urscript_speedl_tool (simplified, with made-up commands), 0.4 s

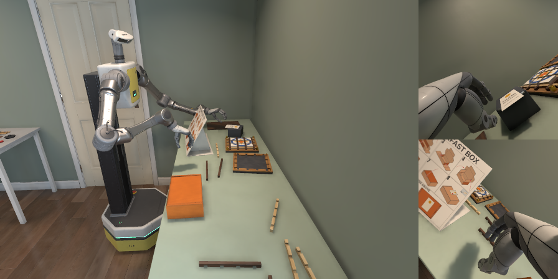R -171 589 1314, 0 100 0, 96 0 27, 48, tips 13 19 134, 25 83 135, 6 83 135, -12 84 131. L 104 629 1934, 64 73 -24, -68 69 26, 32, tips 15 -26 134, 25 -75 135, 6 -75 136, -12 -76 131. Base. Camera 1524, -1 39 92, 100 2 0

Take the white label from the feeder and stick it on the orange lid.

right: speedl(in_tool([0.000, 0.000, 0.000, 0.00, 0.00, 0.00]), a=5)
right: rq_move(136)
right: set_thumb([0.000, 0.000, 0.000])
right: set_index([0.000, 0.000, 0.000])
right: set_middle([0.000, 0.000, 0.000])
right: set_ring([0.000, 0.000, 0.000])
left: speedl(in_tool([0.096, 0.015, 0.079, 0.40, 0.00, 0.00]), a=5)
left: rq_move(177)
left: set_thumb([0.000, 0.000, 0.000])
left: set_index([0.000, 0.000, 0.000])
left: set_middle([0.000, 0.000, 0.000])
left: set_ring([0.000, 0.000, 0.000])
set_base([0.000, 0.000, 0.000])
